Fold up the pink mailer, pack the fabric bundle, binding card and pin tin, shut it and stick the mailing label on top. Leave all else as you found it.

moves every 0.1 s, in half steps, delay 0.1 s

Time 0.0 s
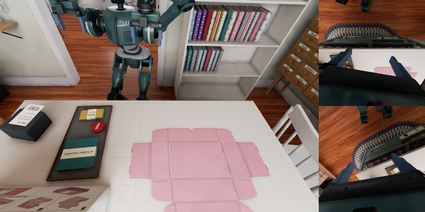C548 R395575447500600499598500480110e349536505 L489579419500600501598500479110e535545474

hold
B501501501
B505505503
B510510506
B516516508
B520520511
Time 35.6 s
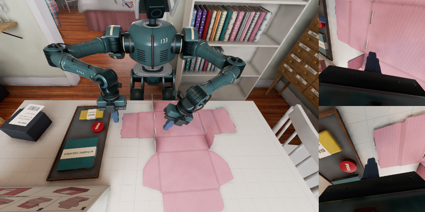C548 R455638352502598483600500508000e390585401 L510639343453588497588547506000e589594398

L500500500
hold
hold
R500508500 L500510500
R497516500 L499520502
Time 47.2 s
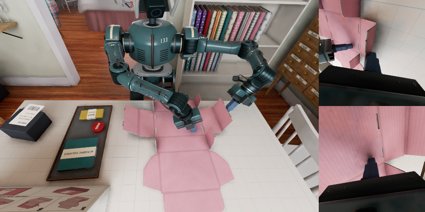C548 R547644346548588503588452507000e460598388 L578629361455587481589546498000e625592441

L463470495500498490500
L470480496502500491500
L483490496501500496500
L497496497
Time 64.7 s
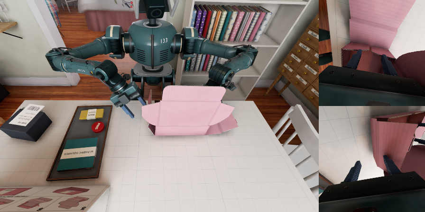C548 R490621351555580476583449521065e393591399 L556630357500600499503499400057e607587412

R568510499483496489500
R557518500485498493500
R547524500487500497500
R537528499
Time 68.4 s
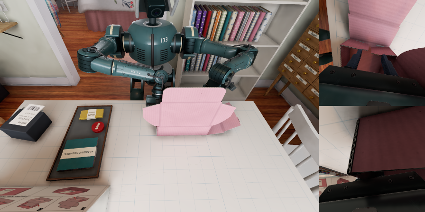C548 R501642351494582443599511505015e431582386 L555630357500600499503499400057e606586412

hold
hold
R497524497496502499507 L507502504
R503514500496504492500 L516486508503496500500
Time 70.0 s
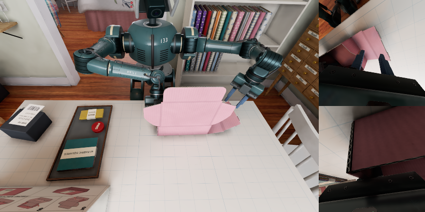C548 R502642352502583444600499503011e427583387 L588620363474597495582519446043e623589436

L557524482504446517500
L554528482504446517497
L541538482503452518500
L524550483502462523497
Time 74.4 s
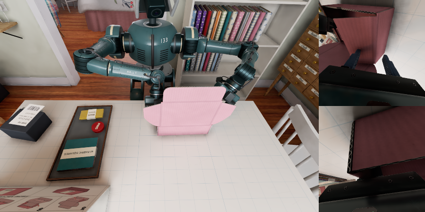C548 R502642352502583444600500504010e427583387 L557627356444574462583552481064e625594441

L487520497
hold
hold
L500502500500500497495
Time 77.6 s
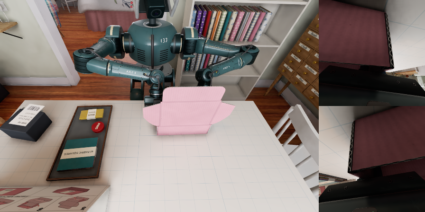C548 R502642352502583444600500504010e427584387 L559642355510580441599491504013e618592426

L506544499503496490509
hold
L504542498501496493509
hold
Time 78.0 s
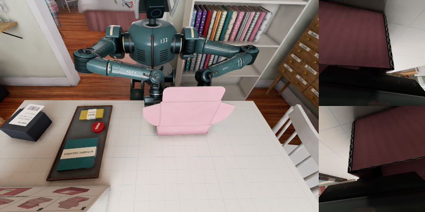C548 R502642352502583444600500504010e427584387 L559643356511582443599489503015e618592425

hold
R506500499496500499514 L501516496497494503510
R507488501496498499525 L501492496495494512520
R507468501 L501470493491496511500
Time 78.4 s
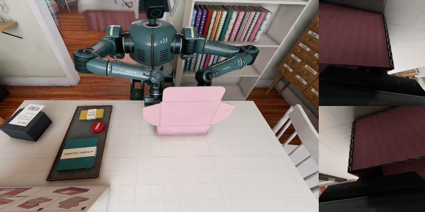C548 R503641352503583444600499505025e426583387 L559643356507583445600494504033e618593427

R503448500 L501448496493498505500
R498426499e498456509 L498424499496500505500e502472510
R496412505500500500535e495448512 L501410506499500507535e503466515
R487414538509500502500e484450516 L508416540508498506500
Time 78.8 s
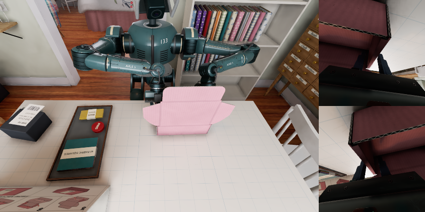C548 R503629352503582443600499505039e426575389 L559630355504582443600498505039e619588429

R477434572517500501500 L516434575516498503500
R477454566517500501500 L514456571516500500500
R484472544512500502500 L510474547513500500500
R493488521507500501500 L506488521
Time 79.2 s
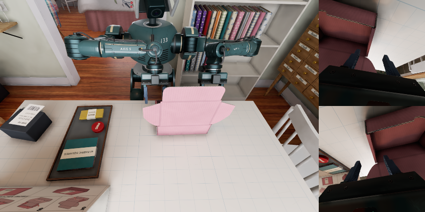C548 R498615365503588452600500505070e421569391 L562617369503588452600500505070e622585436

L502498507
hold
hold
hold
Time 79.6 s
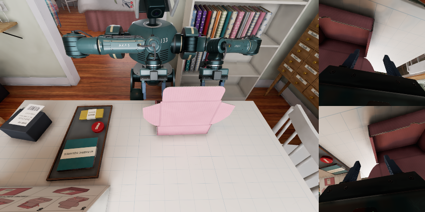C548 R498614366503588453600500505070e421569392 L562616370503588453600500506070e622585436

hold
R502502501
L499500502
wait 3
B500498498
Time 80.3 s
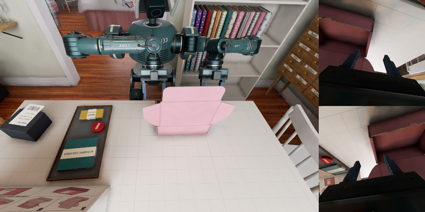C548 R498615366503588453600500505070e421569392 L562616370503588453600500506070e622584436

B501492494
B502483488
B503476482
B503471478
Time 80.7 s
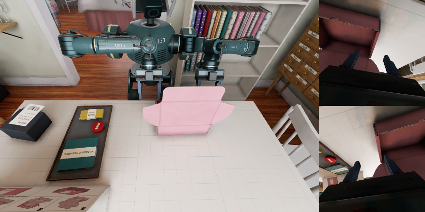C548 R486615365501588453600500501070e413569393 L550616366501588453600500501070e614584431

B503470477
B503472479
B503477482
L503502500 B502483487
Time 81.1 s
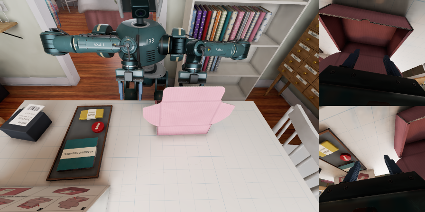C548 R469615364498588453600500496070e395569397 L533616362498588453600500496070e599584422

B501492494
hold
hold
R500500500
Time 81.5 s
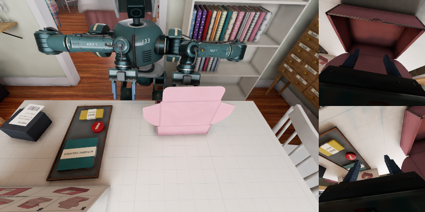C548 R467615364498588453600500495070e393569398 L530616361498588453600500495070e597585420

hold
hold
hold
R486502491502500501525 L483500499502500501525
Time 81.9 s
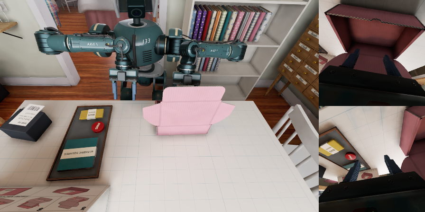C548 R466615364498588453600500495070e392569398 L530616361498588453600500495070e597585420

R468504479503498500500 L460500498503498500500
R442508460506496499500 L427500494506496499500
R421510445508496499500 L400500493508496499500
R409512438510496500500 L383502491510496500500e409462409
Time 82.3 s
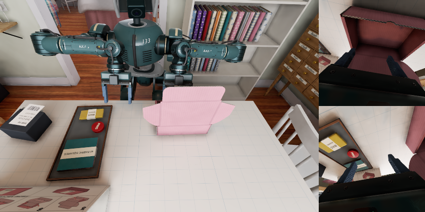C548 R455616357499590457600500497095e383573400 L516616360499590456600500497095e587580407

R404512434510494500500 L378502490510494500500e395462416
R404512434510494500500 L377500492510494500500
R401512434510494500500 L377500489510494500500
R401510434510494500500e473512514 L379502480509494502500
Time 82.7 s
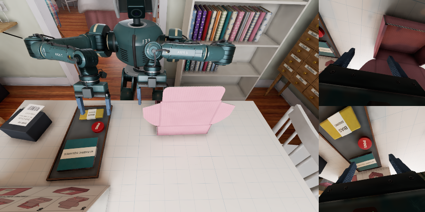C548 R431619341501594465600500502095e372579404 L486617358501593464600500502095e562573391

R403510433510494500500 L385508467512494502500
R404510434509494502500 L406514438512494502500
R406514435509494502500 L428518412509496502500
R406512435509494502500 L445520397509496502500e412516484
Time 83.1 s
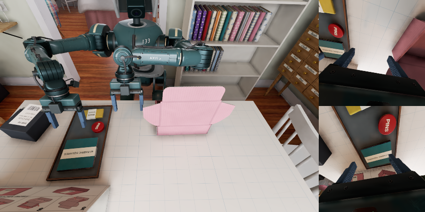C548 R413621328502596471600500506095e370582405 L468619346502596472600500506095e539575383

R409510438510494500500 L456520393509496502500e410518490
R419510444509496502500 L465520401507496501500e412522497
R431508451506496502500 L472518415504496501500e412522503
R448506462504496501500 L479512434502498501500
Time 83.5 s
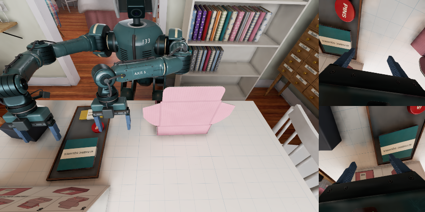C548 R395622316502597478600500510095e377583400 L459624326502598478599500510095e518579382

R465504476 L487508453502498501500
R485502487502500501500 L494504472
R495500493
hold
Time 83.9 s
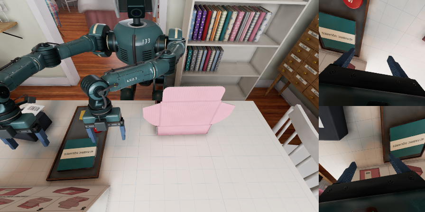C548 R390623312503598480599499511095e383584397 L457625320502598480599500511095e508581384

hold
hold
L501500498
R500498500
R501496498 L503500497
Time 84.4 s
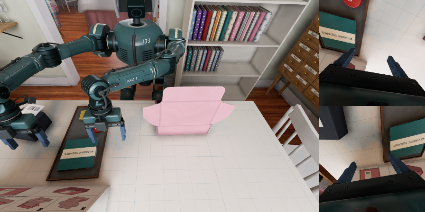C548 R390623312502598479599500510095e383584397 L457625320502598479599500511095e509581384

hold
hold
hold
R501510498 L500510500
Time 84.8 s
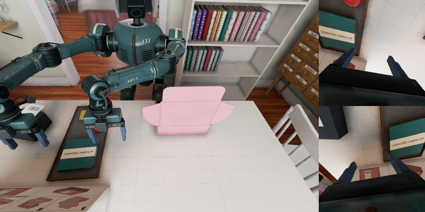C548 R390623312502598479599500510095e383583397 L457625319502598479599501511095e509581384

R504524498 L498522499
R507542498 L498540496501502498500
R508556496 L498556496
R508564496 L497564495500502500500
